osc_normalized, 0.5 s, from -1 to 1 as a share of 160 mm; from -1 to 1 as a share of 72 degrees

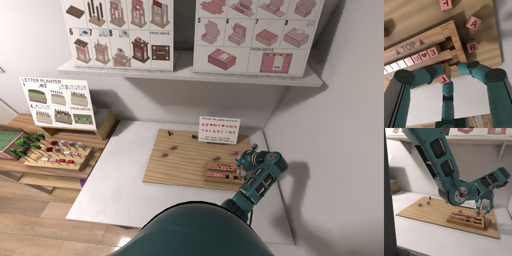R 454 -228 108, 2 8 -100, -80 -60 -7, 25, tips 0 -18 152, 22 13 152, -17 10 153. Base. Camera 107 7 844, 64 6 -76, 9 -100 0

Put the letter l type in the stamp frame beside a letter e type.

[-0.053, 0.029, -0.221, 0.022, 0.000, -0.071, 0.86, 0.000, 0.000, 0.000, 0.000, 0.000, 0.000, 0.000, 0.000, 0.000, 0.000, 0.000, 0.000]
